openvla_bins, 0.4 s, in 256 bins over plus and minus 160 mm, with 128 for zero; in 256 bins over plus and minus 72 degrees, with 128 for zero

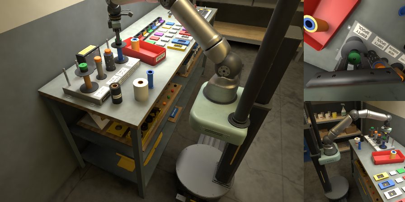R -202 -370 1170, 2 74 67, 19 65 -73, 36. Base. Camera 1546, -1 -74 -67

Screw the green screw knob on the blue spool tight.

128 128 128 128 154 152 60 128 128 128
